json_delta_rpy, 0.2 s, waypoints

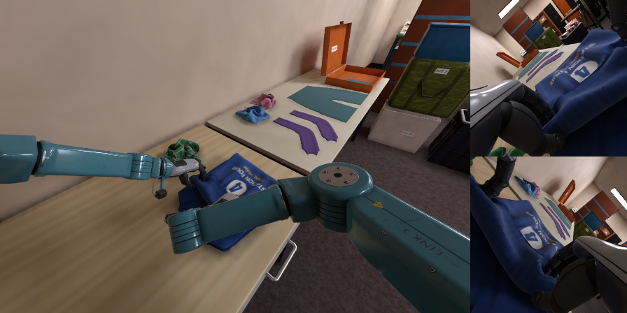R 462 8 855, 17 -19 -97, 81 -53 25, 26, tips 16 26 124, 21 67 125, 4 67 125. L 603 136 855, 17 -20 -97, -65 71 -26, 23, tips 15 -28 125, 21 -66 125, 4 -66 126. Base. Head 0 40. Camera 164 0 1343, 77 0 -64, 0 -100 0

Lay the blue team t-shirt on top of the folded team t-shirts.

{"right": {"position": {"x": -0.4, "y": 1.5, "z": 0.9}, "rotation": {"roll": 1.5, "pitch": 1.5, "yaw": 0.0}, "grip": 0.40, "thumb": {"thumb_x": 0.4, "thumb_y": -6.3, "thumb_z": -1.0}, "index": {"index_x": 0.0, "index_y": 6.8, "index_z": -0.5}, "middle": {"middle_x": 0.0, "middle_y": 6.8, "middle_z": -0.5}}, "left": {"position": {"x": -0.5, "y": 0.9, "z": 1.3}, "rotation": {"roll": 1.5, "pitch": 1.5, "yaw": 0.0}, "grip": 0.38, "thumb": {"thumb_x": -2.0, "thumb_y": 6.4, "thumb_z": -1.1}, "index": {"index_x": 0.0, "index_y": -6.3, "index_z": 0.0}, "middle": {"middle_x": 0.0, "middle_y": -5.3, "middle_z": -0.3}}}
